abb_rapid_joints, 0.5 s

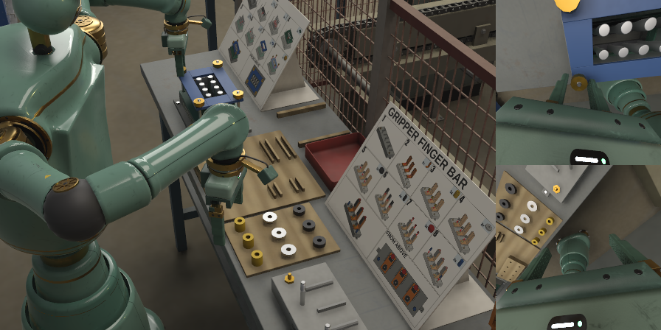R joints 121 49 -104 104 -110 111 -153, 472 -245 219, 0 -1 -100, -17 -98 1, 110. L joints 96 117 -91 128 123 -106 49, 243 504 117, 1 -1 -100, 8 -100 1, 37. Torso joints 324. Base. Camera 607 -1144 1041, -8 79 -61, 100 9 -2
T_ROB_R: MoveAbsJ [120.7,49.0,-103.5,104.1,-110.4,110.8,-152.6], vmax, fine, tool0;
T_ROB_R: g_MoveTo 110.0;
T_ROB_L: MoveAbsJ [96.4,116.6,-91.2,128.0,122.9,-105.9,49.3], vmax, fine, tool0;
T_ROB_L: g_MoveTo 36.9;
Set_torso [323.7];
Set_base [0.0,0.0,0.0];

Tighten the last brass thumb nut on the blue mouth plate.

T_ROB_R: MoveAbsJ [120.6,49.0,-103.5,104.1,-110.4,110.7,-152.6], vmax, fine, tool0;
T_ROB_L: MoveAbsJ [87.2,116.7,-85.4,128.1,121.7,-99.7,110.7], vmax, fine, tool0;
